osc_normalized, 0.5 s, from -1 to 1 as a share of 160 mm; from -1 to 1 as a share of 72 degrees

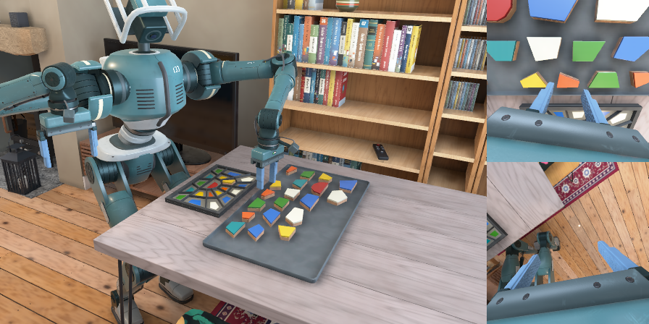R 260 -362 208, 0 0 -100, 0 -100 0, 110. L 474 153 56, 0 0 -100, 12 -99 0, 53. Base. Camera 1280 -700 621, -67 63 -39, 67 74 2

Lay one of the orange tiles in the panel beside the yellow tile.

[0.000, 0.000, 0.000, 0.000, 0.000, 0.000, -1.00, 0.009, 0.001, -0.171, 0.000, 0.000, 0.000, 0.04, 0.000, 0.000, 0.000]
